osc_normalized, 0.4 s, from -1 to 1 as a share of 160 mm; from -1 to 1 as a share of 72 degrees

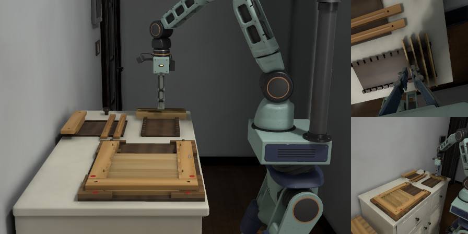R 418 -215 57, 0 1 -100, 0 -100 -1, 13. Base. Camera 389 1626 480, -1 -97 -25, -100 1 1

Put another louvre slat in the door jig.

[-0.004, -0.001, -0.017, -0.006, 0.000, 0.000, 0.81, 0.000, 0.000, 0.000]
